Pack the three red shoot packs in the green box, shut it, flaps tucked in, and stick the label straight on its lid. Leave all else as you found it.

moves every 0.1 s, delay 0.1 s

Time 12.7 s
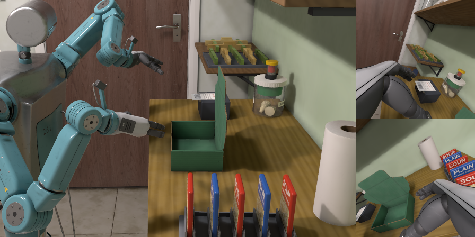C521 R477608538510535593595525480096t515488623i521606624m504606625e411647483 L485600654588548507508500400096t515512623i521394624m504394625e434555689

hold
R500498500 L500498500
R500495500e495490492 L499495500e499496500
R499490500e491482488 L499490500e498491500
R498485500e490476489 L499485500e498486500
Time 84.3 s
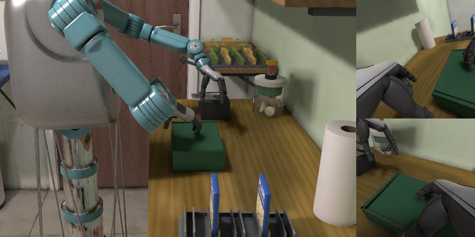C521 R505643610488586550599512502087t515497624i521596625m505602625e486589513 L536631654494594466418514555059t515502625i517404626m505453596e454570701

Rm496492501 Lm500501494
Lt500501500m500500495
R499504499500500502500t500505500i500498500m498494501 L500500501t499498501i499502501m500499496
R499501497t500510500i500492500m500491500 L496499508499498497500t499492501i499508500
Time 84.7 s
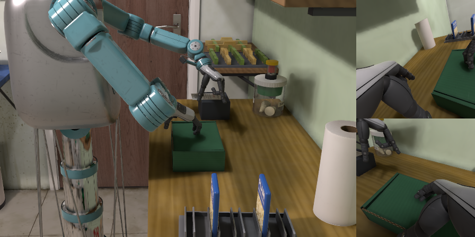C521 R505643610488586550599512502087t515497624i521596625m504600625e486589513 L536631654494594466418514555070t516512623i516398625m506457577e454570701

R499497496500500501500t500514500i500488500m500487500 L490498518498494494500t500488501i500511500
R501490495500501499500t500513500i500489500m500488500 L482497530497490491500t500488501i500511500
R504482494500500498500t500512500i500489500m500488500 L477497538496488488500t500488500i500510500
R505480490500500497500t500505500i500495500m500488500e506489489 L475499543495486485500t500488500i500512500
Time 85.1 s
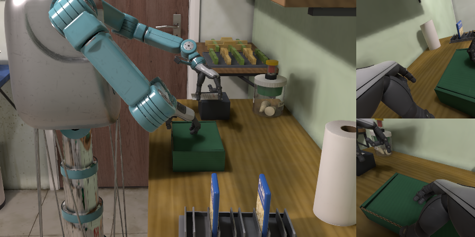C521 R505641609488586550599512502062t515510624i521585625m504588625e486588511 L532630661504593464415522548053t515501624i515410625m506456574e445570707

R507482486501500496500t500503500i500495500m500495500 L475501543495486485500t500489500i500511500
R509485481501500494500t500502500i500496500m500496500 L475504543495486485500t500489500i500511500
R512486475501499492500t501507499i500493499 L475507543495486485500t500490500i500505500
R514489469501499491500t500500501i500498500 L475512544495485486500t500491500i500506500
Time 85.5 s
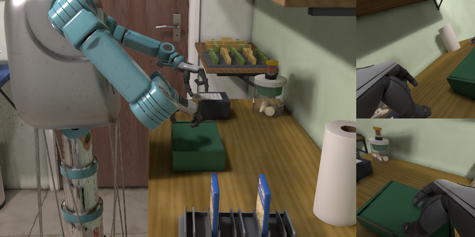C521 R509633603494586551600506502048t515516624i521578626m504579625e488584505 L523630679531587461415543529033t515487625i515423626m506456574e422574712

R516491464502499489500t501507499i500495499m500497499e491486465 L476515543495485486500t500498499i500506499m500500499
R517493462502499488500t500498500i500502500m500499500e488484463 L476517542495486486500t501487497i502519496m500500497e470542460
R517495462502499488500e485484466 L477518539496486486500t500498500i500501500m500501500e482540455
R514497469501500490500 L480517531497489489500t501492499i501506499m500501500e493529463
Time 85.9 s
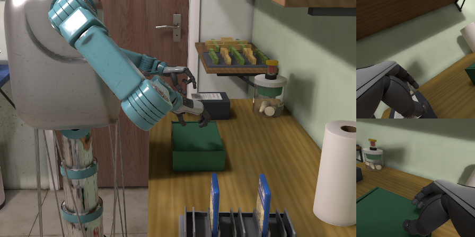C521 R516629588506585552599490504039t516521624i521573625m504576625e484578490 L514634698556575465422562508019t515479624i516433625m506456573e405589701

R510498478501500493500 L486513520497492493500t500503501i499491501m500500502e500517476
R506499489 L493508510498496497500i499494501e501508488
R502500496500500499500 Lt499504501e501503496
hold
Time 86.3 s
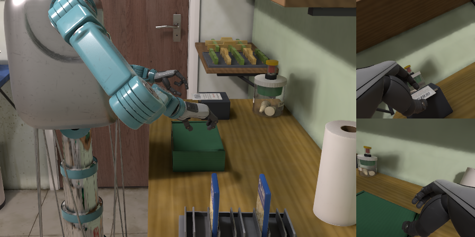C521 R520628579515583554598479504044t515518624i521576625m504576625e479574482 L508639708568567469429571496017t516476624i516431625m506457574e404597690

hold
L507506501t500496500i500503500
L513512502500501500500t500495499i500505499
L517513502t501484496i502516496m500500498
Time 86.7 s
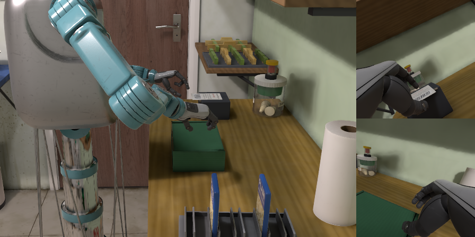C521 R520628578516583554598479504044t515518624i521576625m504576625e479574482 L509640708568567470429570496019t515477624i515429626m506457574e405597690

L518512502t500499500i500501500m500499500
L517509501t501490498i501510498m500500498
L515504501t500505502i499495502m500500501
L513502501t500495499i500506499m500500499
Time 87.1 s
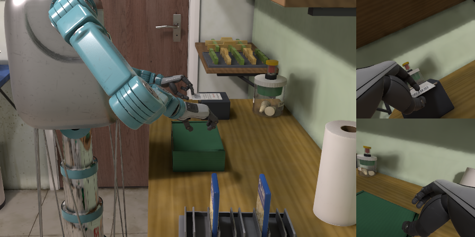C521 R520628578515583554598479504044t515518624i521576625m504576625e479574482 L516645708568566469429571497007t515469623i516437624m506456574e417598689

L512501501t499506502i499494502m500500501
L507501500
hold
Li500498500
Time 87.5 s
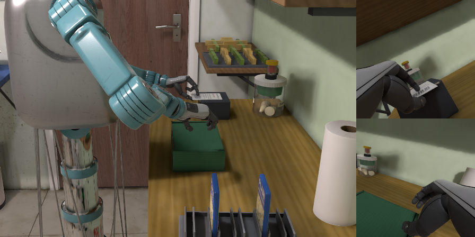C521 R520628578515583554598479504044t515518624i521576625m504576625e479574482 L521646709568566469429571496009t515470624i515436626m506456574e423598689

hold
Lt500495500i500505500
Lt500493500
Li500506500
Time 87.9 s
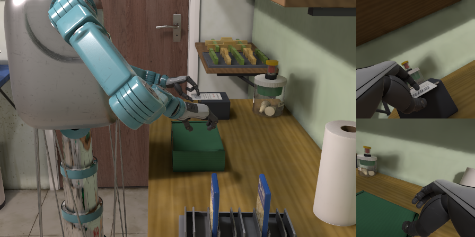C521 R520628578515583554598479504044t515518624i521576625m504576625e479574482 L521646709568567469429571496011t515472625i515435626m506456574e422598689

Lt501494500i501507500
Lt501494500i501507500
hold
Lt500497499i501505498
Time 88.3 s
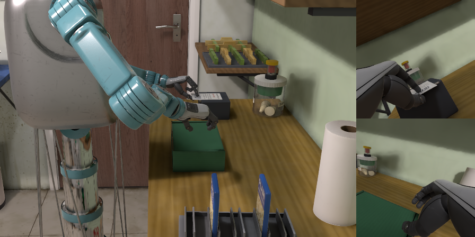C521 R520628578516583554598479504044t515518624i521576625m504576625e479574482 L521646709568567469429571496000t515465625i516442627m506456574e422598689

Lt500494497i501509496m500500499
Lt501490496i502512495m500500497
Li502512496
Lm500500497
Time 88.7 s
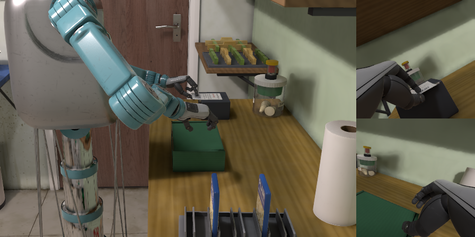C521 R520628578516583554598479504044t515518624i521576625m504576625e479574482 L521645709568566469429571496000t515462624i516443626m506456573e422598689

Lt500493498m500500497
Lt500494498m500500497
Lm500500497
Lm500500497
